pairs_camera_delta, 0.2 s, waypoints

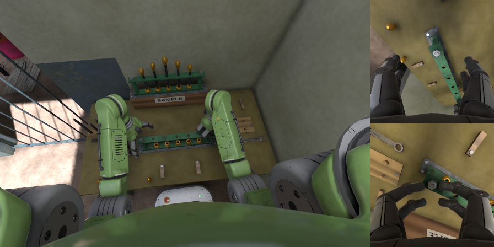R 117 33 826, 0 44 90, -81 53 -25, 25, tips 18 -20 130, 18 20 131, -18 20 130, -18 -20 131. L -196 72 755, 14 47 87, 35 -85 40, 126, tips 18 74 147, 18 -74 147, -18 -73 147, -18 73 147. Base. Camera 881, 0 -43 -90

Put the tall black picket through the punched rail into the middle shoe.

R: position x=+1 y=+1 z=+1 rotation rx=-0.1 ry=+0.4 rz=+0.9 grip=-8 thumb thumb_x=+0 thumb_y=+6 thumb_z=+1 index index_x=+0 index_y=-5 index_z=+0 middle middle_x=+0 middle_y=-5 middle_z=+1 ring ring_x=+0 ring_y=+5 ring_z=+0 | L: position x=-7 y=-3 z=-1 rotation rx=-0.1 ry=-0.4 rz=-0.9 grip=-3 thumb thumb_x=+0 thumb_y=-8 thumb_z=+0 index index_x=+0 index_y=+5 index_z=+0 middle middle_x=+0 middle_y=+5 middle_z=+0 ring ring_x=+0 ring_y=-5 ring_z=+0 | base forward=+0 left=+0 turn_left=+0.0
